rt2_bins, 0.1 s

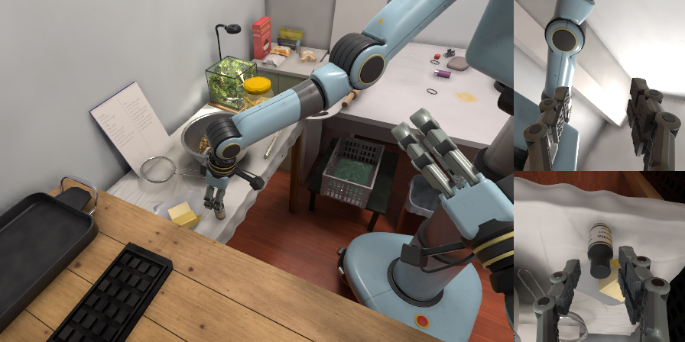R 645 -228 74, 19 -15 -97, 59 81 -1, 40. L 375 50 422, -10 -98 16, 77 3 64, 60. Camera 667 271 670, -18 -68 -71, -95 31 -5

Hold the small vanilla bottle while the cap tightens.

0 128 128 128 128 128 128 153 128 128 128 128 128 128 107
